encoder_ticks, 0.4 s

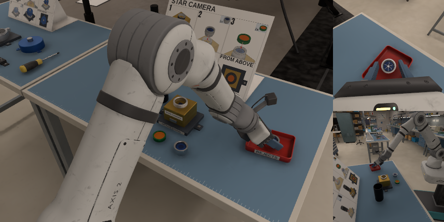R joints -21 37 105 -91 27 -59, 704 140 894, 68 -22 -69, -32 -95 0, 56. Torso joints 448. Camera 155 -208 1499, 38 67 -64, 85 -52 -4
1808,2464,3247,1010,2356,1380,56,448

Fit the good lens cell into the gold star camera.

1798,2422,3272,1037,2352,1343,56,448
